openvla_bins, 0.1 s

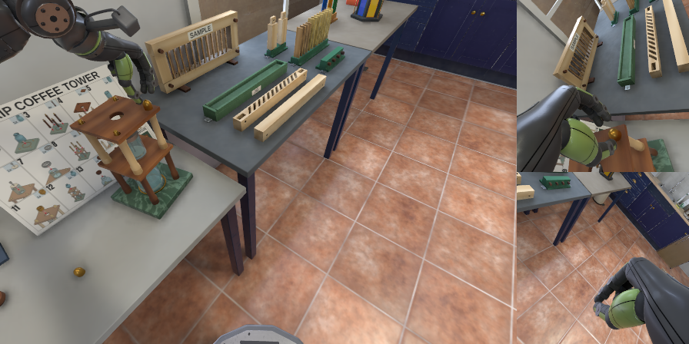R 491 -172 427, 0 67 75, 37 -69 62, 0, tips 14 41 123, 18 52 126, 7 44 68, -10 41 61, -22 40 55. L -252 -172 515, 1 63 78, -12 77 -63, 26, tips 15 -26 124, 24 -67 125, 6 -68 126, -10 -40 66, -22 -39 59. Base. Camera 1303, 0 -66 -75

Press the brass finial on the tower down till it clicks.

128 128 128 128 128 128 0 128 128 128 128 128 128 128 128 128 128 128 128 128 128 128 128 129 129 128 128 128 72 128 128 128 128 128 128 128 128 128 128 128 128 128 128 128 128 128 128
